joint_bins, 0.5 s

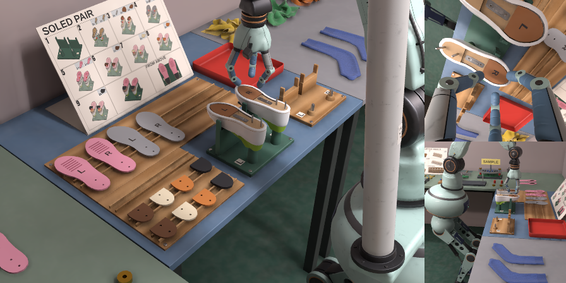R joints 12 12 115 4 44 -15, 394 -85 157, -1 1 -100, 100 0 -1, 46, tips 0 -31 147, 27 16 147, -27 16 147. Torso joints 223. Base. Camera -301 861 849, 52 -60 -61, -75 -66 1

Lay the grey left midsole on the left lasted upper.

95 143 102 119 137 145 136 128 116 129 138 134 128 118 134 128 128 128 128 128
